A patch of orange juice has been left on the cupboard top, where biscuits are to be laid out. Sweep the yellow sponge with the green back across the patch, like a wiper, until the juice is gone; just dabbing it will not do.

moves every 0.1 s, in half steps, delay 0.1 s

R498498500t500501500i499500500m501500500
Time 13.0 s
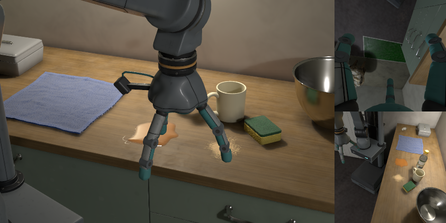C528 R498624446500600500565500576142t500418647i571541647m429541647e421553463

R504502508500496500500t500512500i490494500m510494500
R510506524500490500500
R524512548500484498500t500510499i491495499m509495499
R536520574500478498500t500507499i491495499m509495499
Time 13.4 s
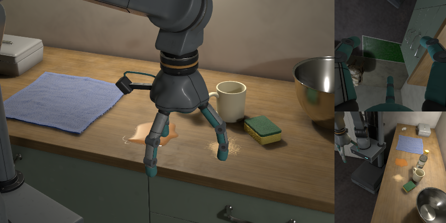C528 R499624449500600500562500578125t500429647i561535647m439535647e422553463

R546526594498474498500t500506500i490495500m510495500
R550528606498472496500t500505500i496497500m504497500
R552528612498470496500t500506500i496498500m504498500
R552530614500468494500t500499500i495497500m505497500
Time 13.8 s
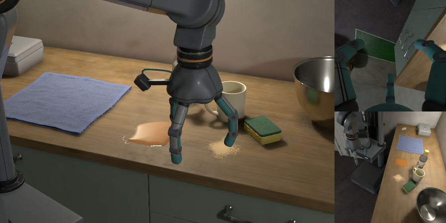C528 R507629465502600499549500587107t500437647i553530647m447530647e427554467

R554532614500468494500t500509501i481489499m519489499
R554530612500466494500t500503500i500499500m501500500
R554530612500464494500t500510500i494496500m506496500
R552530612500462494500t500499499i509505500m491505500
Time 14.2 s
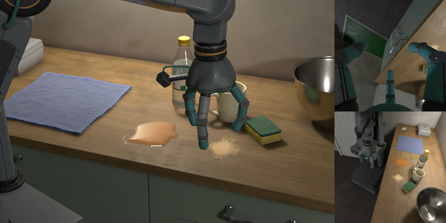C528 R516635486505600498531500595089t500443647i544525647m457525647e436558474

R552530612500462494500i506504500
R552530612500462492500t500496500
R554530612502464492500
R552530610502464492500
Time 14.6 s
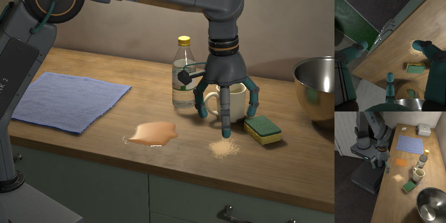C528 R526640506508600499508500600099t500442646i550529647m450529647e445564483

R554530610502464494500
R554530610502464494500
R556532610502466494500
R560536606502470494500
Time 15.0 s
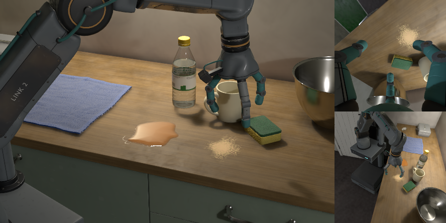C528 R535646526511599502486500599100t500442647i550529647m450529647e455574493

R562540598502472496500
R566544588504474496500
R558540568504476496500
R548532546502478496500
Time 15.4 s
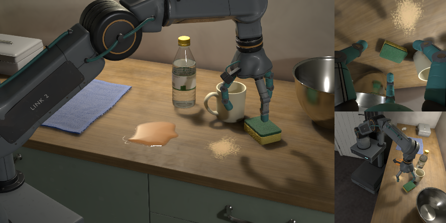C528 R546653543513599505469499595100t500442647i550529647m450529647e466591504

R530520524502484498500
R516510510
hold
hold
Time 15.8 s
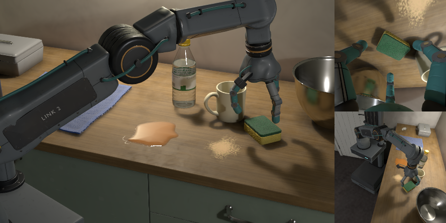C528 R551657548513599507461499592100t500442647i550529647m450529647e473605509

hold
hold
hold
hold
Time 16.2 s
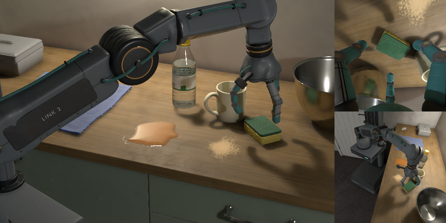C528 R552657548513599507461499592100t500442647i550529647m450529647e474606509

R496496496
hold
hold
R498496498
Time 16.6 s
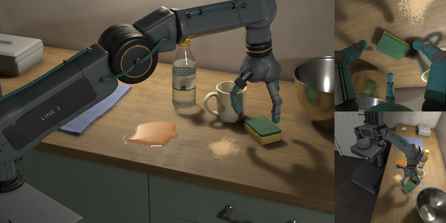C528 R551657548513599507461499592100t500442647i550529647m450529647e473605509

hold
hold
R502516500t500499500i501501500
R506538502
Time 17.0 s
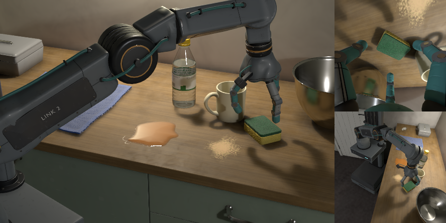C528 R551657548513599507461499592100t500442647i550529647m450529647e473605509

R510562504498500502500
R512572504t500507500i495497500m505497500
R510564502t500513500i490494500m511494500
R506546500i490494500
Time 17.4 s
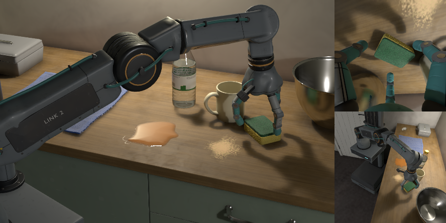C528 R553668549512599506461499592094t500445647i548528647m452528647e475610510

R502524500500500500500t500507500i490494500m510494500
Rt500508500i490494500m510494500
Rt500511500i490494500m510494500
R498498498t500505500i499499500m501499500
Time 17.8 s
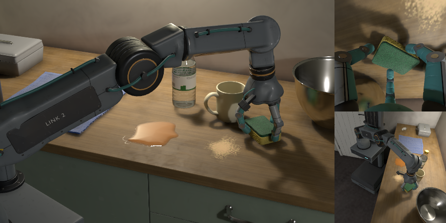C528 R554672549512599506461499592067t500458647i536521647m464520647e476612510

Rt500504499i493496499m507496499
Rt500509497i485492496m514492496
R498496498t500514496i479488493m520489494
R496482498t500513497i482490494m517491494
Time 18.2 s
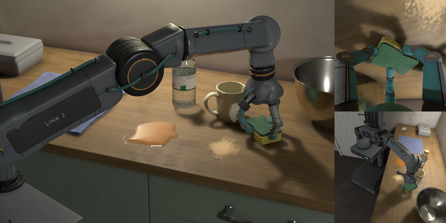C528 R554672549512599506461499592051t500465645i529516646m471516645e476613510

R494462494t500511497i485492495m515492495
R482436484500506500500t500508499i489494497m510495497
R466422470500514502500t500504500i494497499m506497499
R444426454500522502500t500502500i496498499m503499500
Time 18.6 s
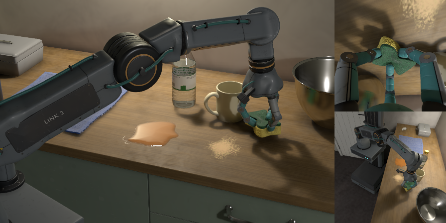C528 R553665548512599505463499593036t500472645i522512645m478512644e475610510

R428446438500528502500t500501501i498499500m502500501
R412468430500532500500t500501500i498499500m502500500
R402486426500538500500t500501500i498499500m502500500
R392496432500542502500
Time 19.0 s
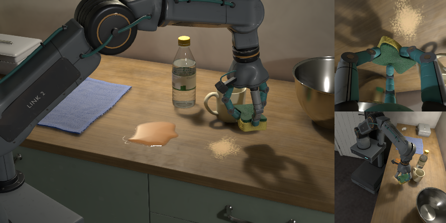C528 R541657537513599504479499598044t500469647i526514647m475514646e464587502

R384500440498544502500i497499499m503499499
R378502456498546502500t500502500m503499499
R374502470498546502500
R372506486500546502500i496498499m503499499
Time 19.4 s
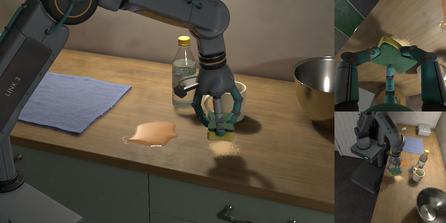C528 R521657527513599500506499600047t500468647i528516647m473515647e448569495

R374508500500544502500t500502499
R378524508500542502500
R388542510500540502500i496498499
R412560508500536502500
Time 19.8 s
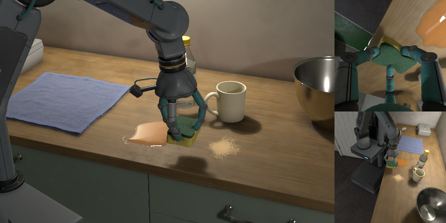C528 R499660527512599497532499595049t500467647i528516647m472516647e434560493

R442570504500532502500
R468564502500524500500
R484550498500514500500
R492528498
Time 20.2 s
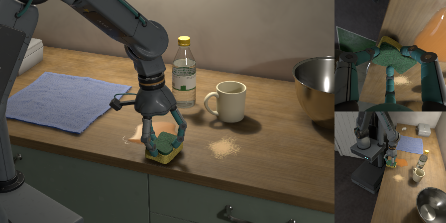C528 R489671528511599495549499587049t500467647i528516647m472516647e431560495

hold
hold
R500504498
hold
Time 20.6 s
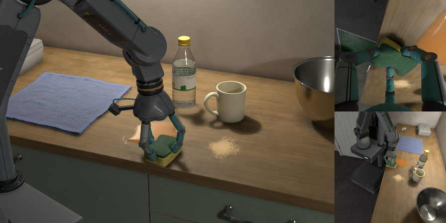C528 R489673528512599495550499587049t500467647i528516647m471516647e432561496

R498502500
R486502512500496502500
R472502530500490502500
R448502556500480500500
